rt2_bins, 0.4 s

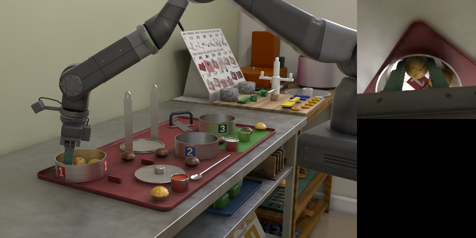R 607 479 26, 11 14 -98, 78 -62 0, 39. Base. Camera -274 1073 406, 63 -73 -24, -76 -65 0

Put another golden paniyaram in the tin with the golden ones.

0 132 126 128 128 129 98 156 128 128 128
